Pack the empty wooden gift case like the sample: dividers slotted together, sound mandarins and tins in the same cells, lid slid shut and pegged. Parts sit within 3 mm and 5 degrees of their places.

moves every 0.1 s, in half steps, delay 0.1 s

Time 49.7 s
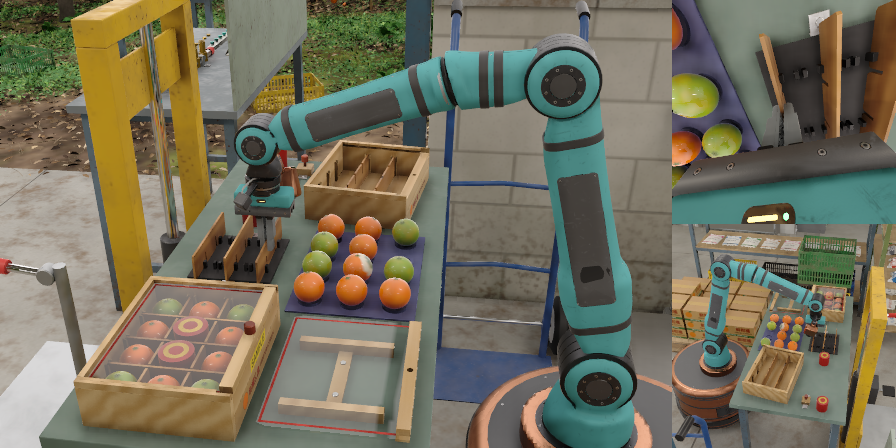C527 R463679582500600500401500516003

hold
R502472499
R503442500
R509406508500496500500
R517388519500490500500
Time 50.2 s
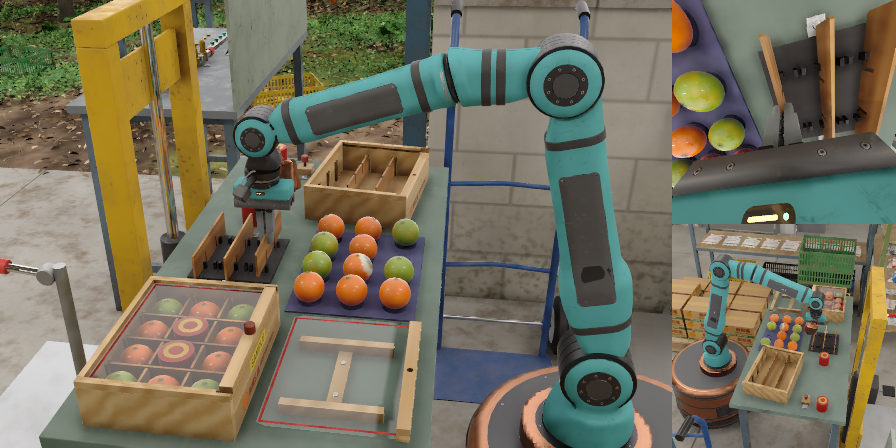C527 R463673582500600500401500516003

R536386541500476500500
R556398560500464500500
R575426586500450500500
R589452601500442500500
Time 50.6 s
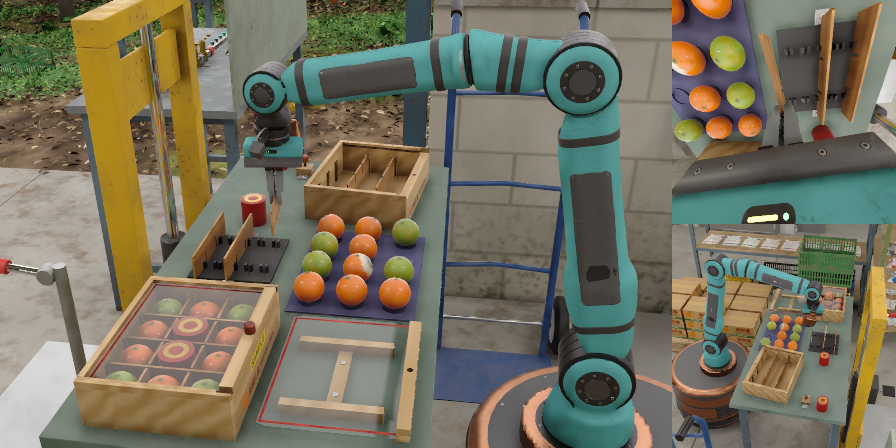C527 R468656588500600500400500503003

R596478610500436500500
R602490614502434499500
R603498615503434500500
R603498615503434500500
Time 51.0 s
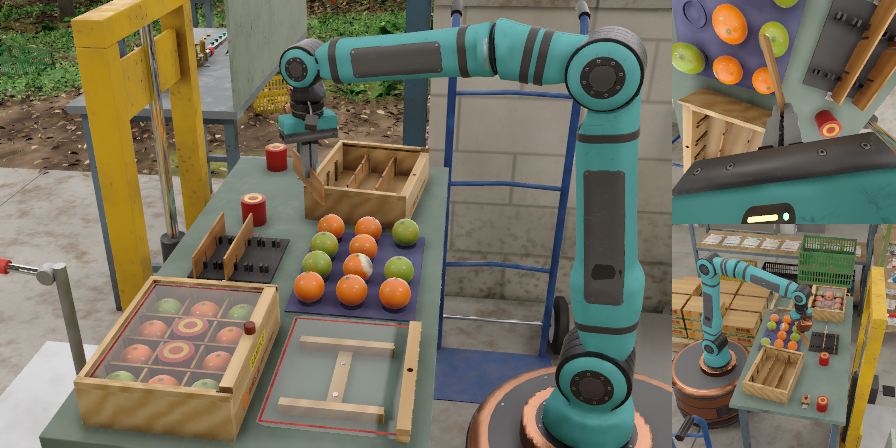C527 R487650610500600499408499461003

R600500612502434499500
R598502612502436499500
R593510605502438499500
R585518596502444499500
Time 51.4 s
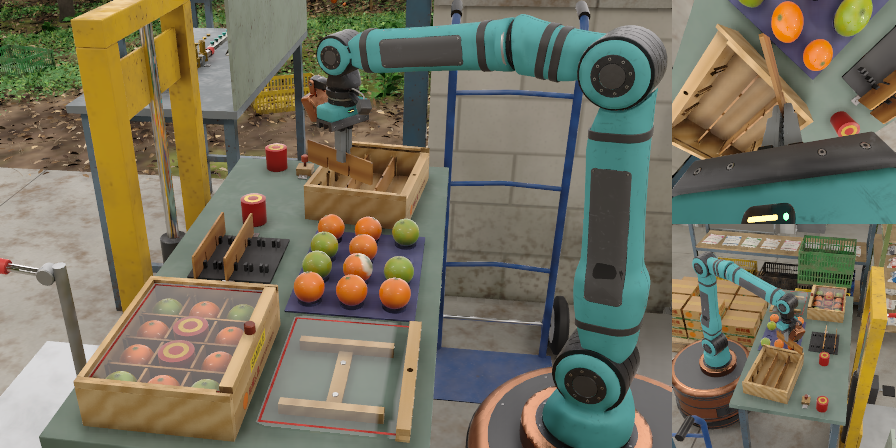C527 R504650630500600499431499428003

R566530573502456499500
R545538549502470499500
R524530525
hold
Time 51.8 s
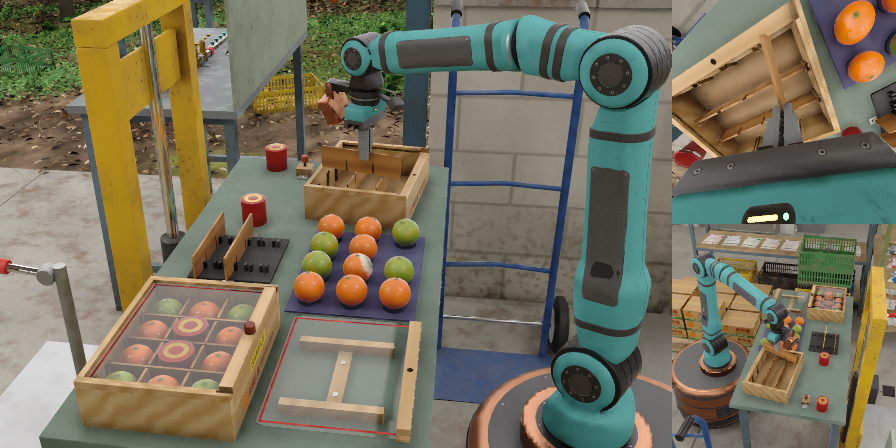C527 R516656643500600499451499413003

hold
R500498497
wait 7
R500498497
hold
R502498496
hold
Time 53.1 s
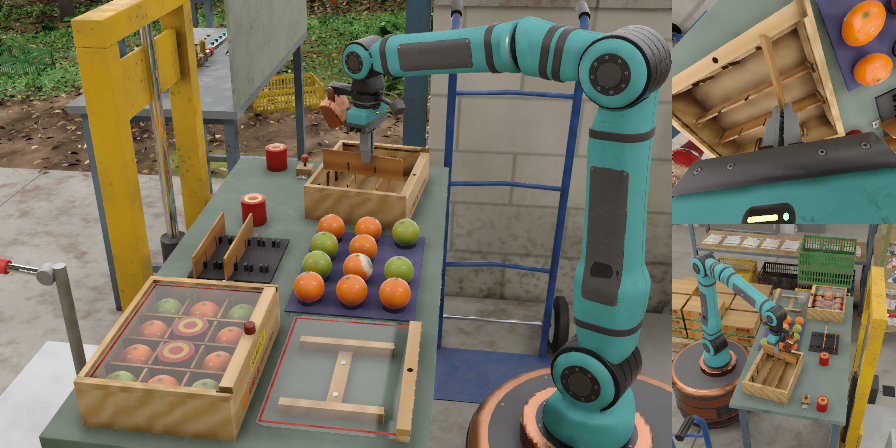C527 R516657643500600500452500412003

hold
hold
R500514497502500503500
R500528497503496508500
R500532497503486508500
